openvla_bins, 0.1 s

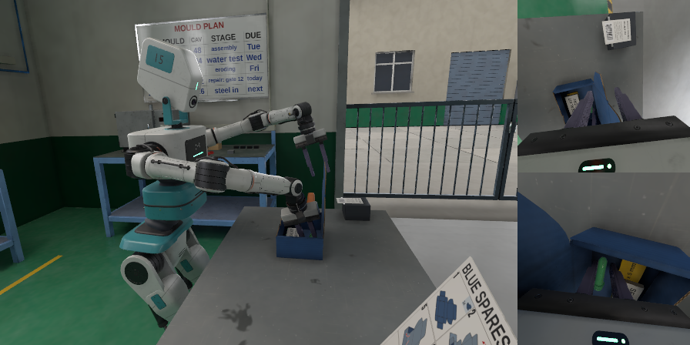R 194 261 1097, 34 83 45, -94 25 24, 29. L 254 -5 1218, 31 95 10, 93 -27 -25, 52. Base. Camera 544, -4 -97 -23

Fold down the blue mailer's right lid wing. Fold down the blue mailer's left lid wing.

127 112 124 128 128 128 57 128 128 128 128 128 128 104 128 128 128
